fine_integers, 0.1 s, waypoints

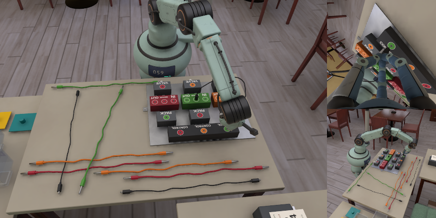R 476 291 117, -50 21 -84, 22 -91 -36, 0, tips 0 -5 148, 4 5 148, -7 6 148. Base. Camera 1077 28 884, -65 -1 -76, -3 100 1
47569,29128,11733,-27195,-4377,6883,0,0,-519,14792,402,499,14788,-688,637,14802,0,0,0

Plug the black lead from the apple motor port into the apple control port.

47570,29130,11745,-27194,-4378,6880,0,0,611,14179,-730,-432,13982,530,-263,13989,-40,-95,0
